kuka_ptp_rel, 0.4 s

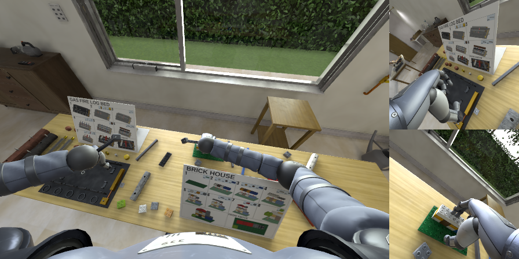R joints 41 20 -75 87 8 -75 82, 539 -54 85, 1 0 -100, 98 -19 1, 54, tips 15 12 124, 23 80 125, 6 81 125, -10 41 63, -22 40 58. L joints 49 81 -82 132 27 -84 113, 384 389 215, 0 0 -100, -65 -76 0, 26, tips 16 -18 106, 16 -76 108, 6 -44 74, -10 -40 66, -22 -39 59. Torso joints 842. Base. Head 0 52. Camera 124 1 767, 62 0 -78, 0 -100 0

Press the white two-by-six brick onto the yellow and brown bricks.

R: PTP_REL {A1 -0.07, A2 -0.75, A3 -1.50, A4 -2.49, A5 -0.35, A6 1.92, A7 1.27}
R: GRIP(54.4)
R: SET_index({index_x 1.0, index_y -0.4, index_z 0.4})
R: SET_ring({ring_x 0.0, ring_y -0.6, ring_z 2.4})
R: SET_little({little_x 0.9, little_y -0.3, little_z 1.0})
L: PTP_REL {A1 0.22, A2 -0.19, A3 0.16, A4 -0.37, A5 0.41, A6 0.01, A7 -0.39}
L: GRIP(26.7)
SET_torso({t1 -1.3})
